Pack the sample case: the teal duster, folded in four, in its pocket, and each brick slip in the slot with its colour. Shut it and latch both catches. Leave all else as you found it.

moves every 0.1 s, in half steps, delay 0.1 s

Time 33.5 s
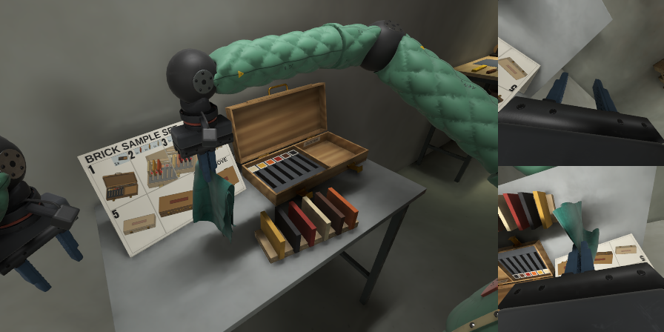C534 R478582363500600500416500446003e589529425 L417594313500600500462500407048e439589201

R578498580e574518552
R578498580e577518550
R578498580e577518546
R580500582e581520544
R578500582e579524540
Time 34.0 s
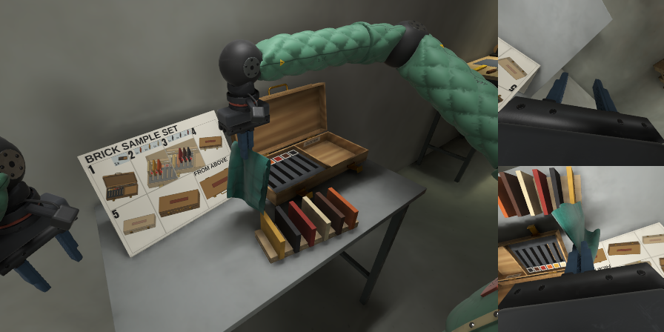C534 R499582384500600500416500446003e612531440 L417594313500600500462500407048e439589200

R576502584e579526538
R574502584e578528534
R576504586e580530532
R572506585e578532528
R570508587e572532523
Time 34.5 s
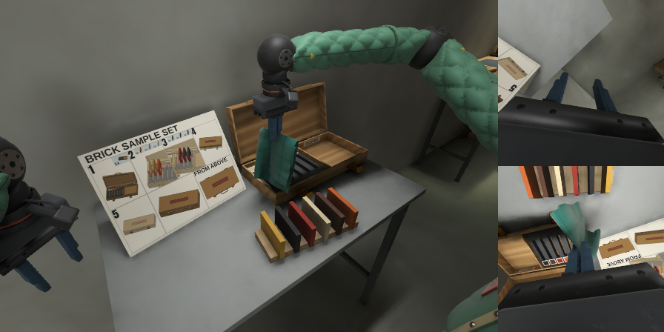C534 R518583406500600500416500446003e637537450 L417594313500600500462500407048e439589200

R568510589e571532519
R566510591e569532517
R566510591e567534515
R568512591e565534513
R566512589e562530509
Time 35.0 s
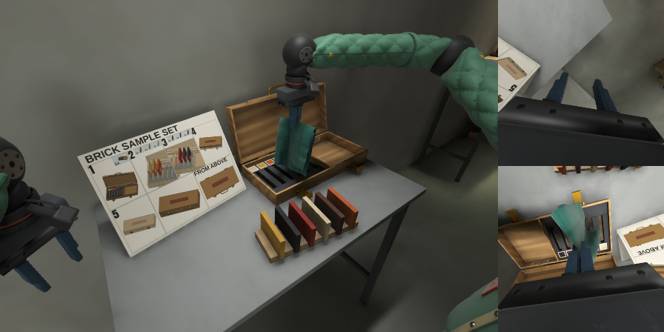C534 R535586430500600500416500446003e659544454 L417594313500600500462500407048e439589200

R568512591e562532507
R566516589500500502500e560536506
R564524583498500502500e560536504
R561538569496500506500
R552554550495500510500
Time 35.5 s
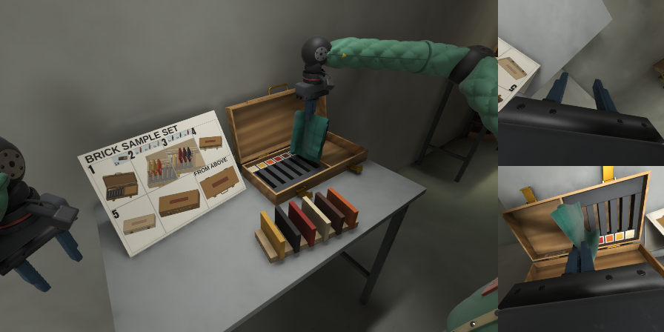C534 R553592455499600499416498446003e681555456 L417594313500600500462500407048e439589200

R547566538493500512500
R544568529493500514500
R546568525491502513500
R546560525491500513500e557542492
R548556528491500513500
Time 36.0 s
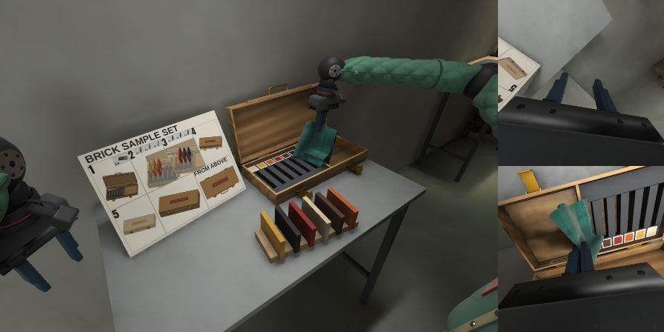C534 R564608464489599493416487447003e695567455 L417594313500600500462500407048e439589200

R548552530493500514500
R550554530493500512500
R548552530493500512500
R546550527493500510500
R544546525495500508500
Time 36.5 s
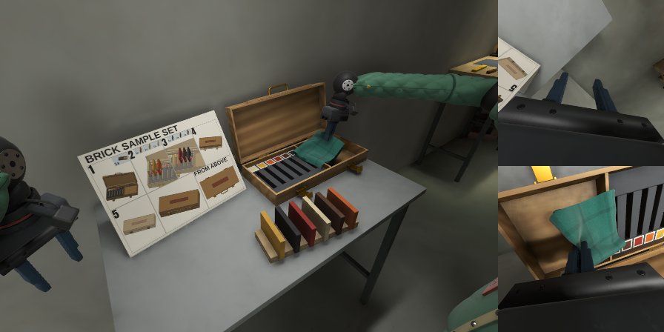C534 R576623471478597486419474448003e711577451 L417594313500600500462500407048e439589200

R542544525495500508500
R540542525
R537540521498500506500
R531534518498500506500e519512491
R519518509e502500498
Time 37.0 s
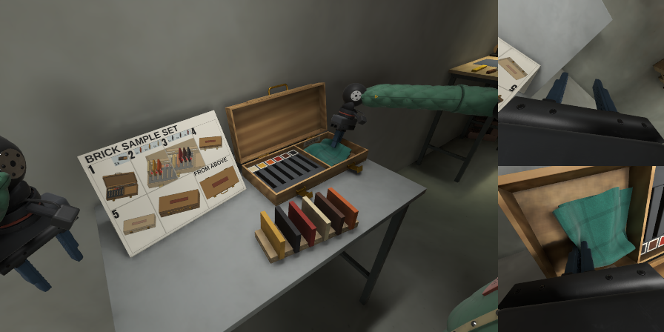C534 R586636478473595482420467449003e722584447 L417594313500600500462500407048e439589200

R508504503e492496503
Re490500505
hold
hold
R502498500500500500515
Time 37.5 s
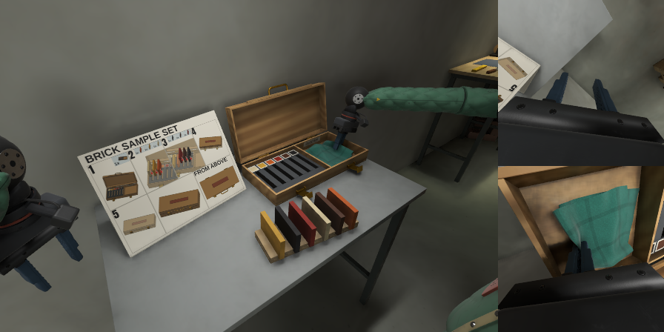C534 R589638480471594482421466449003e723584446 L417594313500600500462500407048e439589200

hold
hold
hold
R502494498
R506476500502500498500
R508456503504500494510
